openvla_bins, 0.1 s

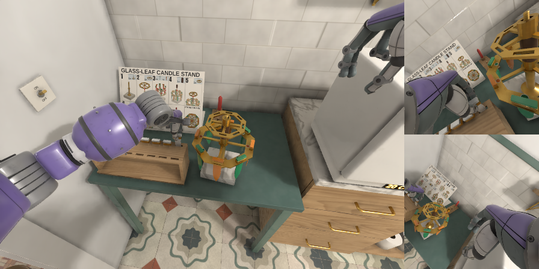R 279 -102 323, 0 71 71, -10 -70 70, 41, tips 15 19 124, 23 75 125, 7 75 126, -10 40 66. L -91 1 661, 0 70 71, -14 70 -70, 7, tips 15 -36 124, 23 -58 125, 6 -58 125, -10 -41 59. Base. Camera 1400, 0 -70 -71

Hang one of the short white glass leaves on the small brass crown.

128 128 128 128 128 128 109 128 128 128 128 128 128 128 128 128 128 128 128 130 116 115 128 129 129 0 128 128 128 128 128 128 128 128 128 128 128 128 128 128 128
